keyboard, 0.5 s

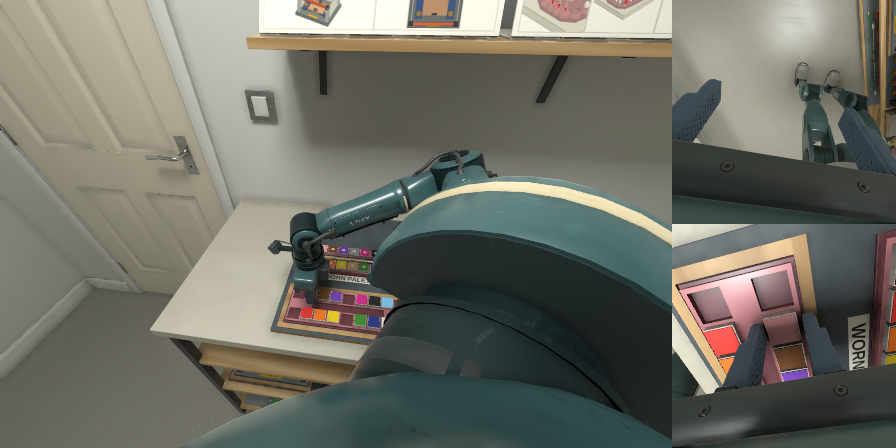R -60 556 372, 0 100 0, 14 0 99, 35. L -466 234 -161, 0 100 0, 62 0 79, 110. Base. Head -52 41. Camera 590, 0 66 75, 100 0 0

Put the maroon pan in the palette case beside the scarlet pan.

R> d19 r21 w10
